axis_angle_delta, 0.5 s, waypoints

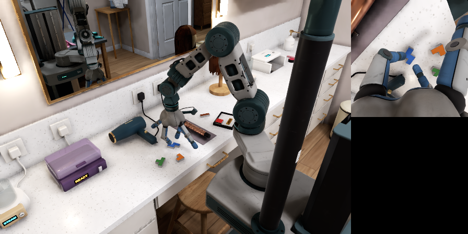R 490 35 49, 0 0 -100, -15 99 0, 31, tips 0 -24 158, 124 0 138, 0 25 157, -124 0 138. Base. Camera -237 628 774, 64 -54 -54, -66 -75 -4

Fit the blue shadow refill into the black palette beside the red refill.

position: 0.1 0.0 -2.2; rotation: 0.06 -0.27 0.96 0.1; gripper: 1.9; thumb: 0.0 0.8 0.0; index: 0.0 0.0 0.1; middle: 0.0 -0.5 0.0; ring: 0.0 0.0 0.1
base: 0.0 0.0 0.0
